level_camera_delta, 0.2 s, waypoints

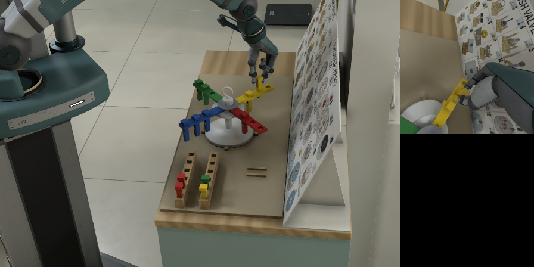R 104 914 1500, -21 95 -23, 81 30 51, 4, tips 15 33 124, 16 60 125, 7 45 63. Base. Camera 1061, -4 59 81, 100 6 0

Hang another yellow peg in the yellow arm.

R501517499500500500496t501510497i502489496m500500500 B500500500
